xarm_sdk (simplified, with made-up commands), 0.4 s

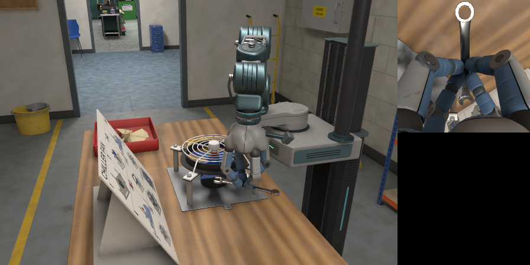R 423 449 151, 0 0 -100, 100 3 0, 10, tips 0 -12 155, 16 0 156, 0 17 157, -10 0 157. Base. Camera 723 1159 597, -23 -90 -38, -97 25 -1
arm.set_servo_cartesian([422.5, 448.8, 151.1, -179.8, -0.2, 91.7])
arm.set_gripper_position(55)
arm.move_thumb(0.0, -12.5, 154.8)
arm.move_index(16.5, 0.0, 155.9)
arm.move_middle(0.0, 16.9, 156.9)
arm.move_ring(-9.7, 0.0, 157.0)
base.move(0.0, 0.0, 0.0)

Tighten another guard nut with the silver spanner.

arm.set_servo_cartesian([422.3, 449.3, 151.9, -179.8, -0.2, 91.7])
arm.set_gripper_position(0)
arm.move_thumb(0.0, -0.7, 148.1)
arm.move_index(-6.6, 0.0, 142.0)
arm.move_middle(0.0, -9.6, 140.9)
arm.move_ring(16.3, 0.0, 139.2)
base.move(-25.7, -0.8, 4.0)
